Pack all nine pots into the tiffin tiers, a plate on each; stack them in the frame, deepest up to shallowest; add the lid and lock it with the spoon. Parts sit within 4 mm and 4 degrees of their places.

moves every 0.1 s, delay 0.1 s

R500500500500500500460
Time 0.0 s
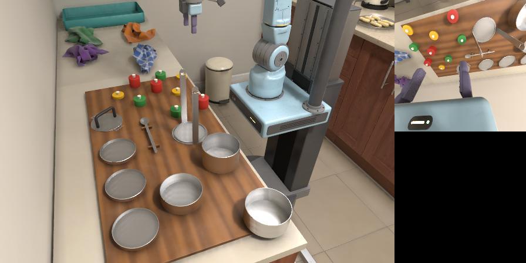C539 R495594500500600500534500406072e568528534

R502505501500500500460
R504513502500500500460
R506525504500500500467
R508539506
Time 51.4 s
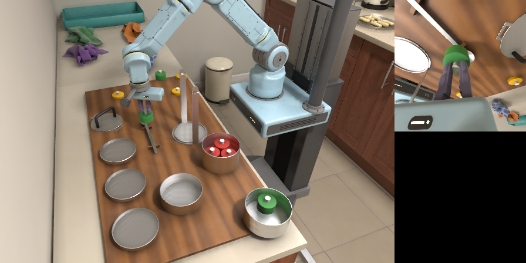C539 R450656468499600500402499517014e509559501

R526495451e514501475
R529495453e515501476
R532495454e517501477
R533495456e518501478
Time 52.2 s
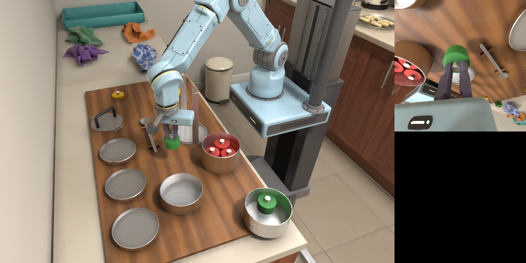C539 R478652427499600500402499517014e524560481

R538494459
R538495459
R538496460
R538495460
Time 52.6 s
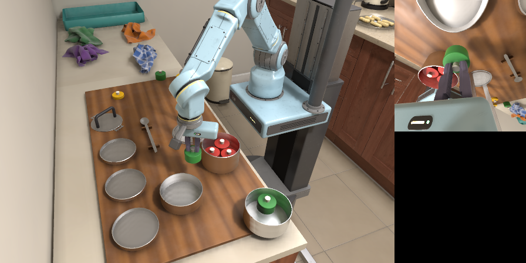C539 R495650410499600500402499517014e534561472

R538495459
R538495459e516514479
R538496460
R538496460
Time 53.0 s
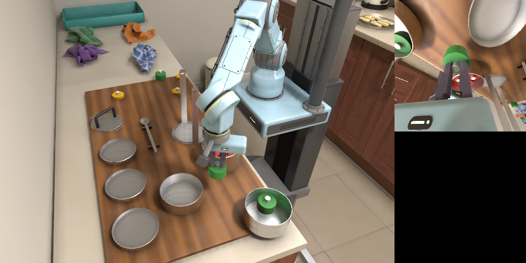C539 R512648392499600500402499517014e542567462

R539497459
R536501462
R531504466
R522507476
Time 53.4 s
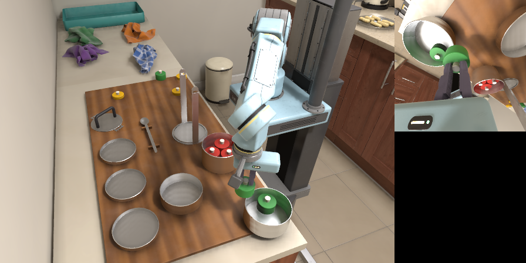C539 R529647375499600500402499517014e550577452

R513509486
R505506495
hold
R500500500
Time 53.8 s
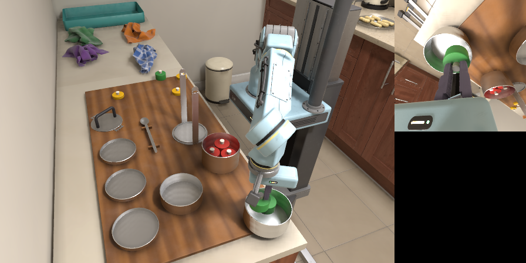C539 R535650368499600500402499517014e554584447

hold
R499501500
R499505501
R499511501
R499515500
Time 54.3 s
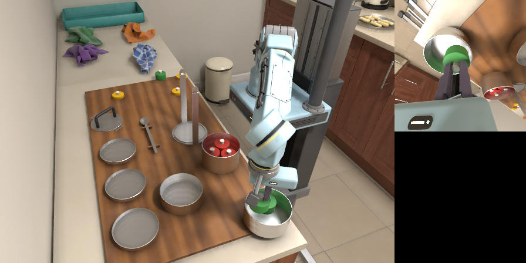C539 R535652368499600500402499517014e554585447

R499517500
R500518500
R500517500
R500517500
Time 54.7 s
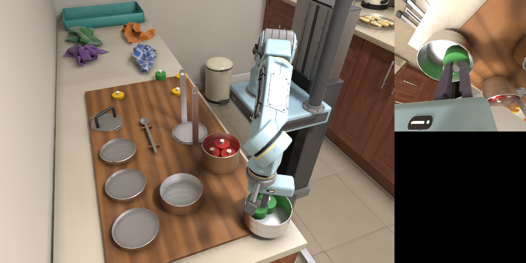C539 R535658368499600500402499517014e553587446

R500517500
R500514500
R500509500
R500504500
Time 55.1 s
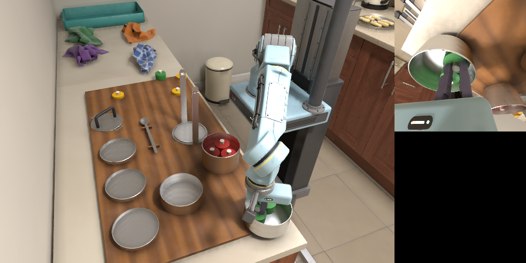C539 R535665368499600500402499517014e553589444

hold
hold
R500501500500500500510
R500501500500500500506
hold
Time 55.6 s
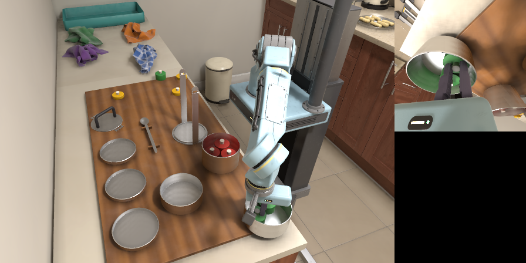C539 R535666368499600500402499517014e553590444

hold
hold
hold
R499491500
R498482501
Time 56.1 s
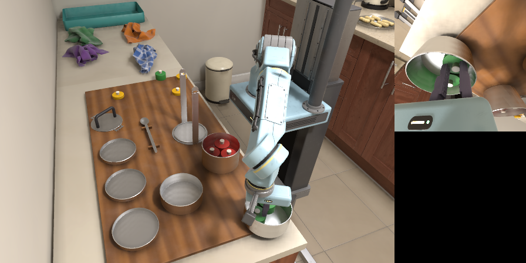C539 R535666368499600500402499517020e553590444

R496477504
R492478509500500500507
R481482520e487476516
R471488531
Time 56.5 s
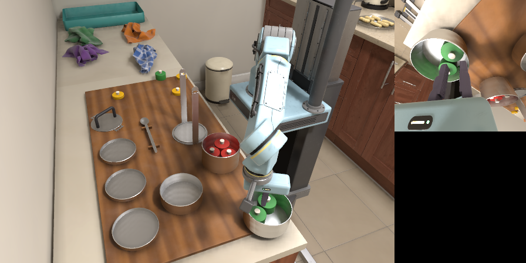C539 R532657371499600499401499517026e553585447

R464494538
R464498540
R462500540
R461501541
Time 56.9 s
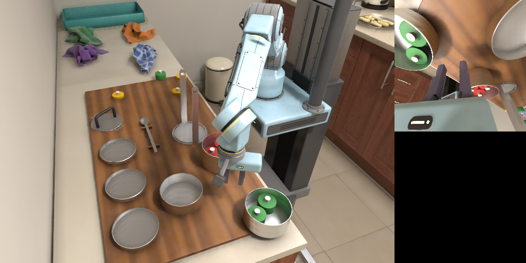C539 R517655387499600499401499517027e544572457

R462502541
R462502541
R462502540
R463502540e478491523
